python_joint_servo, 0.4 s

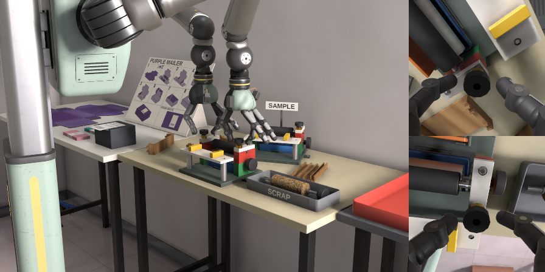R joints 115 15 -129 112 -52 11 -118, 461 -79 126, 0 0 -100, 51 -86 0, 41, tips 0 -30 144, 23 103 129, 0 28 146, -23 103 129. L joints 100 22 -108 119 -73 1 165, 412 67 126, 0 -1 -100, -93 35 0, 41, tips 0 30 145, 23 -103 129, 0 -29 147, -23 -102 129. Torso joints 739. Base. Camera -175 -1300 485, 38 89 -25, 92 -40 -1
right.servo_j([2.006, 0.263, -2.250, 1.958, -0.913, 0.195, -2.065])
right.gripper.move(0.041)
right.move_thumb(0.000, -0.030, 0.144)
right.move_index(0.023, 0.103, 0.129)
right.move_middle(0.000, 0.028, 0.146)
right.move_ring(-0.023, 0.103, 0.129)
left.servo_j([1.737, 0.385, -1.887, 2.071, -1.270, 0.016, 2.872])
left.gripper.move(0.041)
left.move_thumb(0.000, 0.030, 0.145)
left.move_index(0.023, -0.103, 0.129)
left.move_middle(0.000, -0.029, 0.147)
left.move_ring(-0.023, -0.102, 0.129)
torso.move(0.739)
base.move(0.000, 0.000, 0.000)

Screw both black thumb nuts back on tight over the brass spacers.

right.servo_j([2.002, 0.261, -2.248, 1.956, -0.914, 0.195, -2.056])
right.gripper.move(0.021)
right.move_thumb(0.000, -0.019, 0.145)
right.move_middle(0.000, 0.018, 0.147)
left.servo_j([1.736, 0.384, -1.888, 2.069, -1.269, 0.016, 2.862])
left.gripper.move(0.019)
left.move_thumb(0.000, 0.018, 0.145)
left.move_index(0.023, -0.102, 0.130)
left.move_middle(0.000, -0.016, 0.147)
left.move_ring(-0.023, -0.102, 0.130)
